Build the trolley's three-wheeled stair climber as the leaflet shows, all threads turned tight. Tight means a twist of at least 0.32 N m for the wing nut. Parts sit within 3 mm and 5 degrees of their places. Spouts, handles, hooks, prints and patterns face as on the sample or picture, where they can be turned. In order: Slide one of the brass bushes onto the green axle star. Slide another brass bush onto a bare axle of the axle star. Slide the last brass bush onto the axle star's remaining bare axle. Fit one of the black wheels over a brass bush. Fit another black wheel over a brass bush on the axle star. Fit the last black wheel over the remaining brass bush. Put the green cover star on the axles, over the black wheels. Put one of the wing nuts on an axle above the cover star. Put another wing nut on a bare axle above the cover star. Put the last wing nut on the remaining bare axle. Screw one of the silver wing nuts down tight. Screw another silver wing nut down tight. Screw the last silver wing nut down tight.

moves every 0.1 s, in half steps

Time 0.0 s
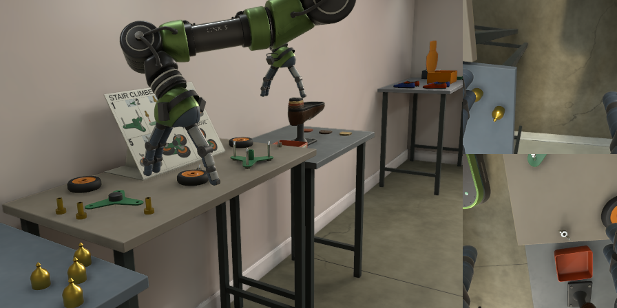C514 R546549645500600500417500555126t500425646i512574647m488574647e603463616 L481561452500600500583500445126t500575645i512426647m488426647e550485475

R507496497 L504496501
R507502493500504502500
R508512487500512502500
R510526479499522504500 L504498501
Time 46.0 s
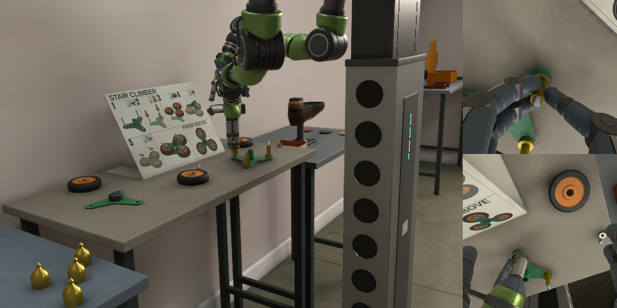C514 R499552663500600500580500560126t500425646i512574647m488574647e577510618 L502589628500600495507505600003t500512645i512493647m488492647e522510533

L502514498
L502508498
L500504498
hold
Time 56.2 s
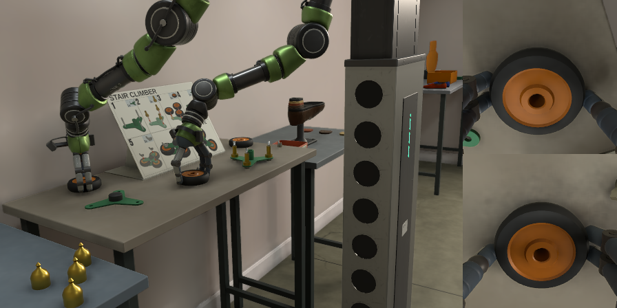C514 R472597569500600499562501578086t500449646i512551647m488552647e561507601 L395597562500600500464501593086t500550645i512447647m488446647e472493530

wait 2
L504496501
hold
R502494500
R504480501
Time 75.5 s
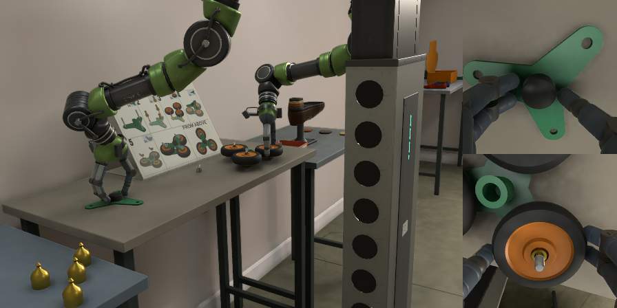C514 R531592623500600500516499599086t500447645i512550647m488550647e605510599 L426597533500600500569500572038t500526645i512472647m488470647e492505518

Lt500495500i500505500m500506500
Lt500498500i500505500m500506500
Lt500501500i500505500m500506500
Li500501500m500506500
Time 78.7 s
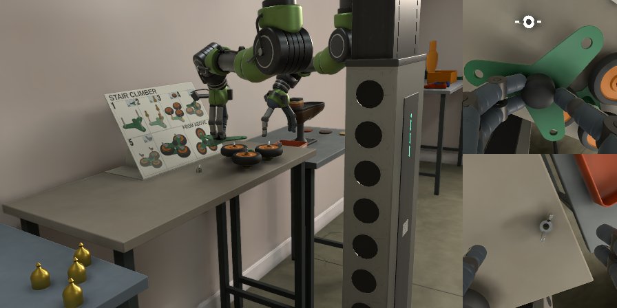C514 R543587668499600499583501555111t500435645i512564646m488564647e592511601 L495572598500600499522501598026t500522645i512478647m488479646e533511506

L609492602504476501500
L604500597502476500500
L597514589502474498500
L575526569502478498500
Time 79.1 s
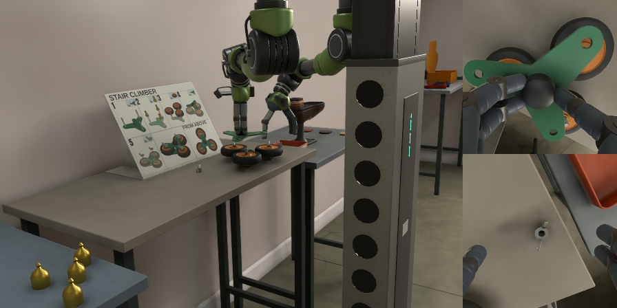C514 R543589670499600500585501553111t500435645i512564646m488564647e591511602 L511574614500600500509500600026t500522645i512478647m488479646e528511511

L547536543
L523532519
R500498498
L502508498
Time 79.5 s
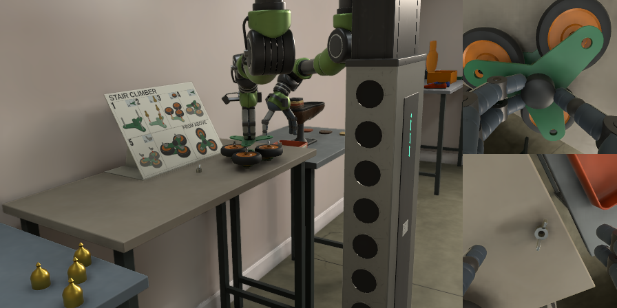C514 R543589670499600500585501553111t500435645i512564646m488564647e591511602 L515578618500600500504500600026t500522645i512478647m488479646e527511515

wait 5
L501498496
R501498496
hold
L501496496
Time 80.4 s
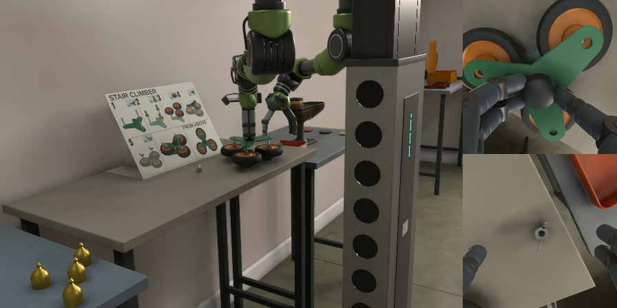C514 R543589670499600500585501553111t500435645i512564646m488564647e591511602 L515579617500600500504500600026t500522645i512478647m488479646e527511515

hold
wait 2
Rt500509500i500491500m500492500 L500502498498498502500
Rt500512500i500487500m500488500 L500508498493498503500
Rt500512500i500488500m500488500 L502512498
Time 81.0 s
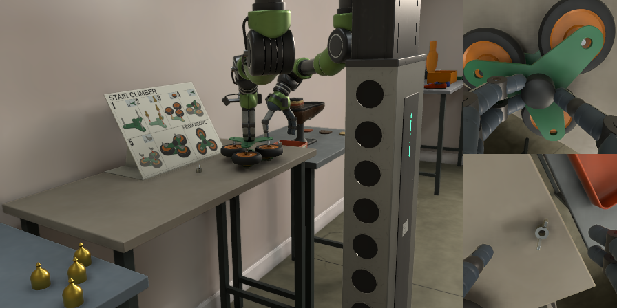C514 R543589669499600500585501553093t500445645i512554646m488555647e591511602 L515580617499600499504501600026t500522645i512478647m488479646e527511515

Rt500512500i500488500m500488500 L502514498
Rt500512495i500488495m500488497 L502516498
Rt500512491i500488492m500488493 L500518498
Rt500514485i500486485m500487486 L500520498
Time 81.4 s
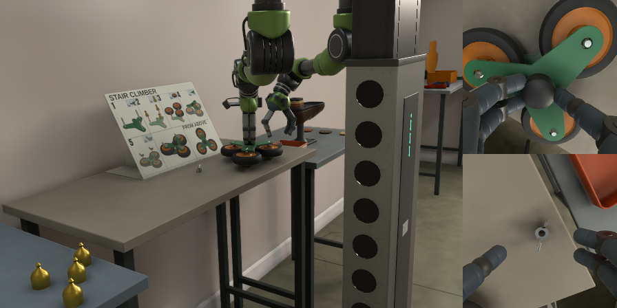C514 R543589670499600500585501553062t500460639i512539640m488539642e591511602 L515583617499600497503503600026t500522645i512478647m488479646e526511517

Rt500512488i500488488m500488487 L500516498
Rt500511493i500489493m500490491 L500510498
R500502498t500505499i500496499m500495498
R500514498t500504499i500497499m500497499
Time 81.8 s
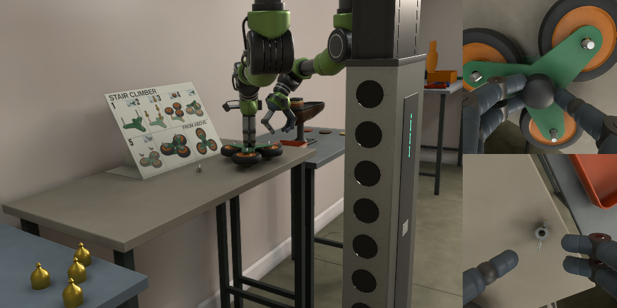C514 R543590670499600500585501553038t500472630i512527631m488528631e591511602 L515585617499600497503503600026t500522645i512478646m488479646e526511517

R500526500502502498500t500503500i500496500m500497500
R500538500t500503499i500497499m500498499
R500544500t500506497i500496498m500495498
R500544498t500502499i500499499m500499499
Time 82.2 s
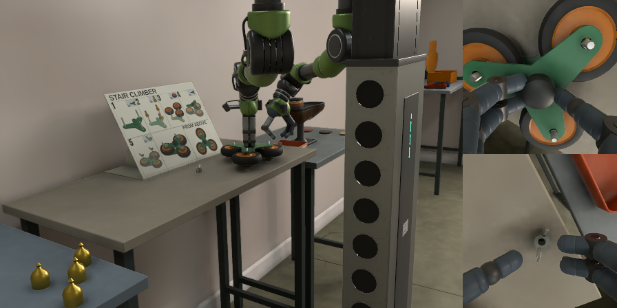C514 R543596670500600500585500552030t500477628i512523630m488524630e591511604 L515585617499600497503503600026t500522645i512479646m488479646e526511517

R500542498t500504498i500497499m500497499
R500532498t500499501i500500501m500500501
R500524498t500502500i500498500m500498500
Rt500498502i500501501m500500501
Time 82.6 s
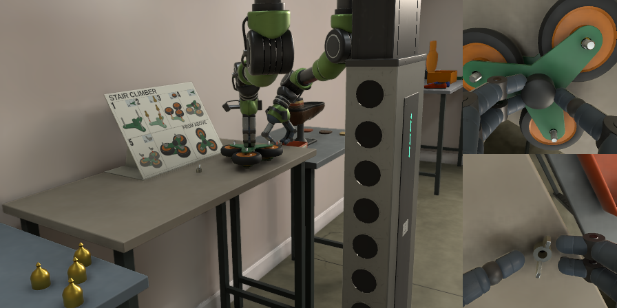C514 R543601670500600501585499552027t500478628i512522630m488523630e590511606 L515585617499600497503503600026t500522645i512479646m488479646e526511517

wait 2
R500500498
Lt500489497i500511496m500509497
hold
Rt500505500i500495500m500495500
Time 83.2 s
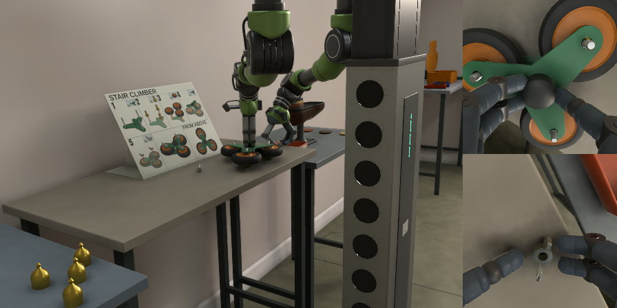C514 R543602670500600501585499552030t500476630i512523630m488523631e590511606 L515585617499600497503503600026t500522645i512479646m488480646e526511517

hold
Rt500505500i500495500m500495500
Rt500505500i500495500m500495500
Rt500505500i500495500m500495500
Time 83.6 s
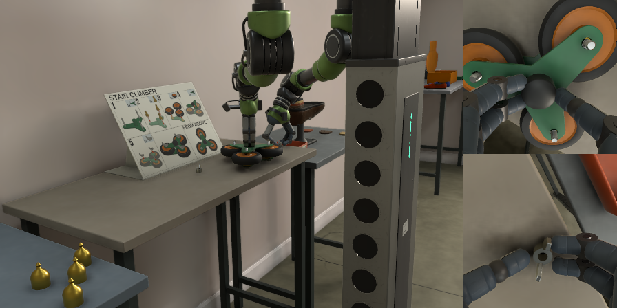C514 R543602670500600501585499552016t500483630i512517630m488517631e590511606 L515585617499600497503503600026t500523645i512479646m488480646e526511517

Rt500505500i500495500m500495500
Rt500505500i500495500m500495500
Rt500505500i500495500m500495500
R502500498t500500499i500501500m500498500
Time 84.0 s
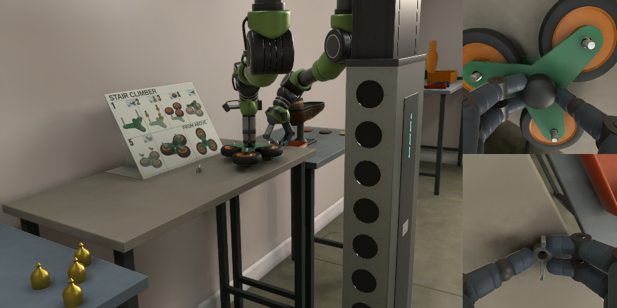C514 R543602670500600501585499552009t500487630i512513631m488513631e590511606 L515585617499600497503503600026t500523645i512479646m488480646e526511517

R502502498t500502498i500498499m500499499
Rt500504497i500497498m500498498
R500502498t500503499i500498499m500499499
R500502498
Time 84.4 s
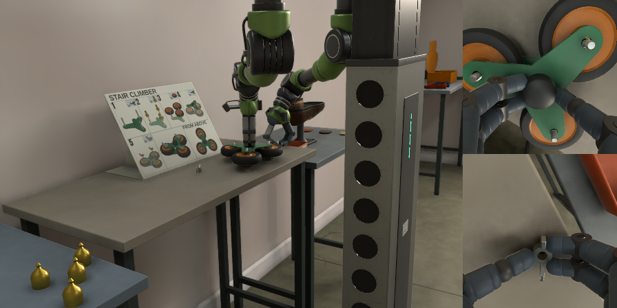C514 R543602670500600501585499552009t500487629i512513631m488513631e590511606 L515585617499600497503503600026t500523645i512479646m488480646e526511517

Rt500503499
Ri500497499m500498499
R500502498
hold
Rt500503498
hold
Lt500488496m500508498
R500504498
hold
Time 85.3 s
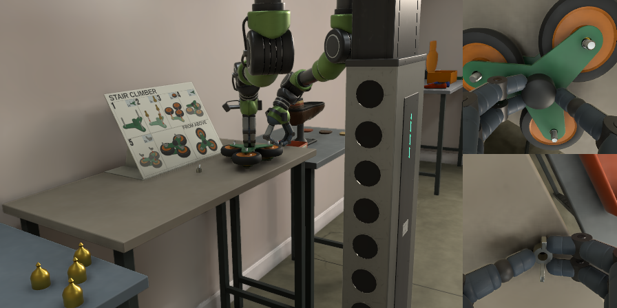C514 R543602670500600501585499552009t500487629i512513631m488513630e590511606 L515585617499600497503503600026t500523645i512479646m488480646e526511517

R500502498
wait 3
L500498498
hold
hold
Rt500503500i500496498
R503496496 Lt500493498i500506498m500505499
R503482496 Lt500499500i500501500m500501500
R498464489 L500494498t500501500i500499500m500499500
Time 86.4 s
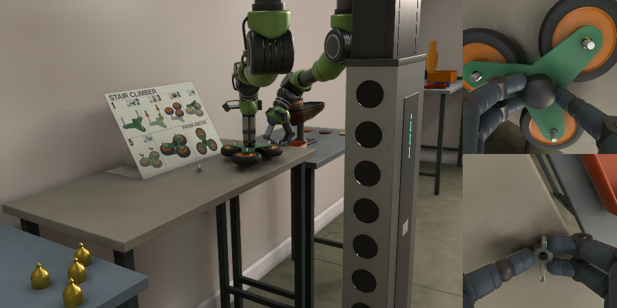C514 R543602670500600501585499552009t500487630i512514631m488513631e590511606 L515585617499600497503503600027t500523645i512478646m488479646e526511517

R489442472500496500500 L502482498t500502500i500498500m500498500
R480430445500492500500 L495464495t500503500i500497500m500496500
R470430421500486500500 L477440492502500500500t500506500i500494500m500493500
R464438400498484502500 L454424487t500514500i500486500m500485500
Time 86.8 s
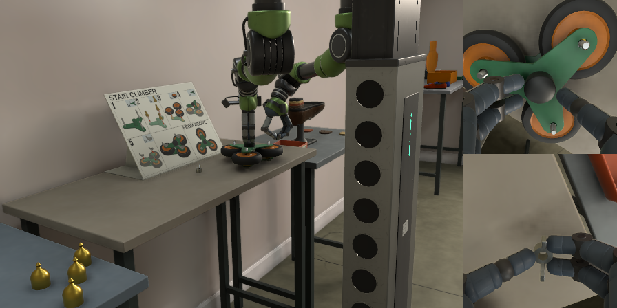C514 R540592663500600501584499555009t500487630i512514631m488513631e593511599 L514580617499600498503502600035t500527645i512475646m488475647e527511516

R462444387498484502500 L426424482504500499500t500521500i500479500m500479500
R461448381498482502500 L414436480t500518500i500481500m500481500
R464452379498482502500 L422454481m500488500
R468454378498480502500 L444470485502500500500
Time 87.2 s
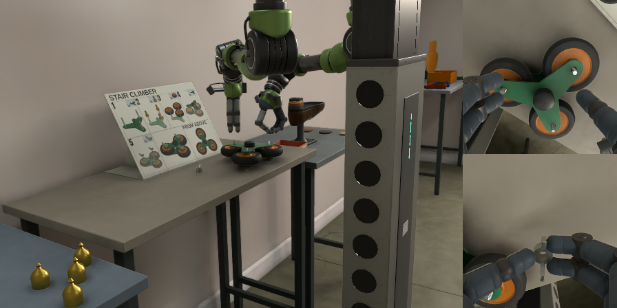C514 R535585648500600500579500562009t500487630i512514631m488513631e602509592 L504570615500600500503500600074t500546646i512455647m488455647e527511515

R474456377498476502500 L469484490
R483466385498474502500
R496490404498472502500
R505514430498474502500
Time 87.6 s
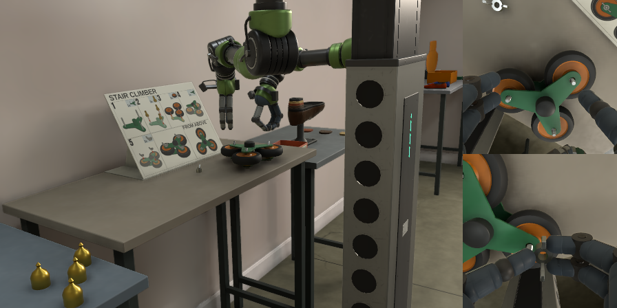C514 R530578627500600500568500573009t500487630i512514631m488513631e612507592 L498567613500600500503500600079t500549646i512452646m488452647e527511515

R506530458
R504532480t500502499i500495497
R501522492
hold
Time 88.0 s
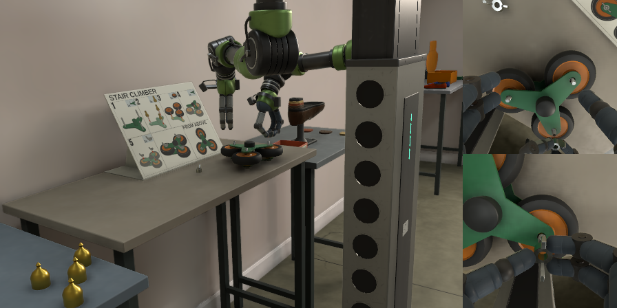C514 R531583622499600499563501578009t500487630i512514631m488513631e614507593 L498567613500600500503500600079t500549646i512452646m488452647e527511515

hold
hold
hold
Lt500501500i500499500m500499500
Lt500507501i500494501m500494501
